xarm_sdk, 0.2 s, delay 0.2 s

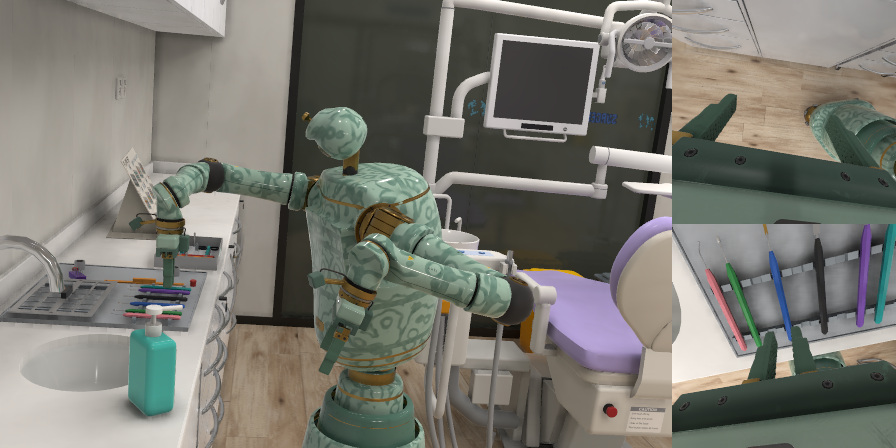R 535 -46 87, -2 -1 -100, -26 -96 1, 19. L 304 445 81, 32 -11 -94, -34 -94 0, 110. Base. Camera 784 1687 600, -35 -92 -19, -94 34 9
right.set_servo_cartesian([535.5, -46.2, 86.9, 179.2, 0.8, -15.3])
right.set_gripper_position(145)
left.set_servo_cartesian([304.3, 444.8, 81.4, -179.9, -19.8, -20.0])
left.set_gripper_position(850)
base.move(0.0, 0.0, 0.0)

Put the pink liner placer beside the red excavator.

right.set_servo_cartesian([561.1, 27.0, 71.3, 179.7, 0.4, -15.2])
left.set_servo_cartesian([304.3, 444.7, 81.5, -180.0, -19.9, -20.0])
